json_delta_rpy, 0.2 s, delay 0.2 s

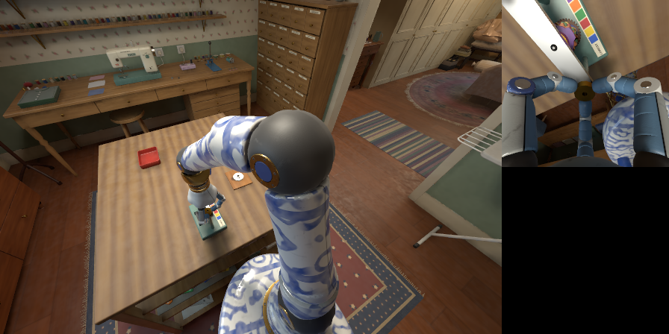R 392 174 136, -1 0 -100, -74 -67 1, 23, tips 0 -20 132, 16 9 133, -17 10 132. Base. Camera 18 128 719, 67 -19 -72, -28 -96 0

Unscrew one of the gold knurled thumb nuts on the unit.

{"arm": {"rotation": {"roll": 0.0, "pitch": 0.0, "yaw": 25.2}, "grip": 0.05, "index": {"index_x": -0.2, "index_y": -0.7, "index_z": -1.0}}}
